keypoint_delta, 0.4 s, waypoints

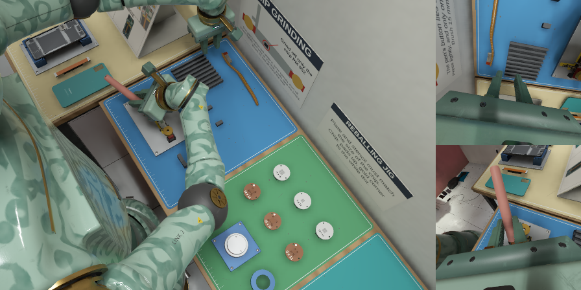R -185 919 493, -71 65 29, 37 0 93, 19. L 8 888 643, -1 100 0, -87 -1 -50, 27. Base. Camera 990, 3 93 37, 100 -3 0

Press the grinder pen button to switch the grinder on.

R500501502506499517492499483 L500500500 B500500500
